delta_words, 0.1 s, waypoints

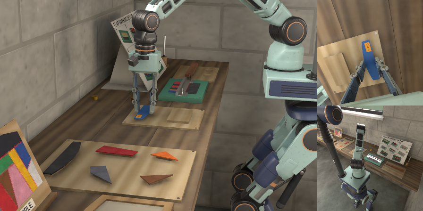R -35 489 1569, 0 100 -1, -98 0 19, 35. Base. Camera 525, 1 30 96, 100 -2 0

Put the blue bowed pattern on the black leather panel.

R right 1 up 22 away 3 tipaway 0 close 3 B500500500
